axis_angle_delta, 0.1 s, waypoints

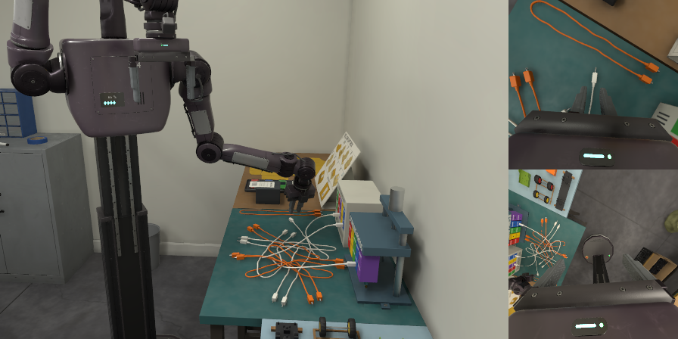R 442 36 591, 0 0 -100, 0 -100 0, 110. L 65 638 66, -38 4 -92, 10 100 0, 24. Base. Camera 1366 -211 706, -85 44 -29, 45 89 0

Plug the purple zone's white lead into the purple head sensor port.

right position: 0.0 0.1 -0.1; rotation: 0.64 -0.76 0.04 0.1
left position: -0.2 0.1 -0.2; rotation: -0.12 0.04 -0.99 0.1
base: 0.0 0.0 0.0
